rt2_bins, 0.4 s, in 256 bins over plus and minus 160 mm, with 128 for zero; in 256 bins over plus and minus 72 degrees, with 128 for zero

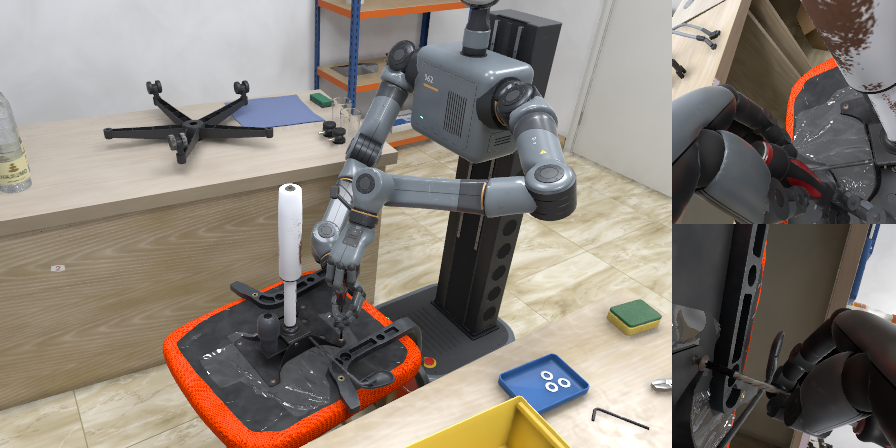R 565 218 696, 68 52 -51, -61 79 0, 0, tips 17 42 123, 24 53 124, 6 49 125, -13 47 121. L 570 229 831, -7 -7 -100, -84 -53 9, 23, tips 19 -28 123, 25 -68 125, 6 -67 124, -13 -40 64. Camera 1092 1025 1584, -45 -71 -54, -86 51 3

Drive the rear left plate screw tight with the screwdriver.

0 128 128 128 128 128 128 255 128 128 128 128 128 128 128 128 128 128 128 128 127 129 128 126 121 49 234 127 127 128 127 129 127 128 129 128 128 128 124
